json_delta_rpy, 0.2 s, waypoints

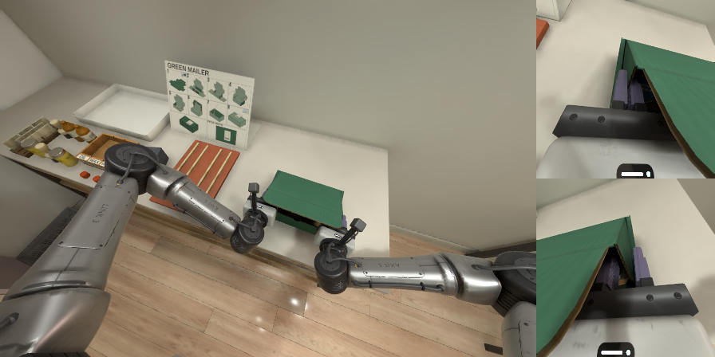R 469 -121 929, 93 -7 -36, -9 -99 -4, 25. L 484 103 931, 93 -5 -36, -4 -100 4, 2. Base. Head 18 58. Camera 226 21 1468, 50 16 -85, 31 -95 0

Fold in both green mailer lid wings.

{"right": {"position": {"x": 0.0, "y": -0.2, "z": 0.1}, "rotation": {"roll": 0.0, "pitch": -0.1, "yaw": 0.0}, "grip": 0.28}, "left": {"rotation": {"roll": -0.2, "pitch": -0.1, "yaw": 0.0}, "grip": 0.01}, "base": {"forward": 0.0, "left": -0.1, "turn_left": 0.0}}
